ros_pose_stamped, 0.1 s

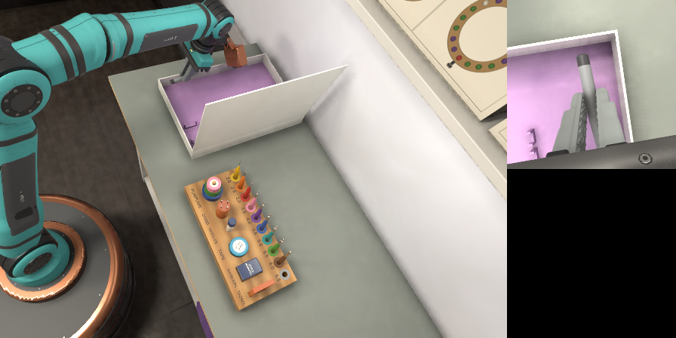R 703 119 862, -33 13 -93, 18 98 7, 12. Camera 230 -516 1743, 43 25 -87, 74 -64 18
pose: {position: {x: 0.7029, y: 0.1193, z: 0.8619}, orientation: {x: -0.084, y: -0.980, z: -0.050, w: 0.174}}
gripper: {position: 0.0119}

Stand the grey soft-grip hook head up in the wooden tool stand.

pose: {position: {x: 0.6662, y: 0.0955, z: 0.9116}, orientation: {x: -0.031, y: -0.993, z: -0.074, w: 0.087}}
gripper: {position: 0.0091}
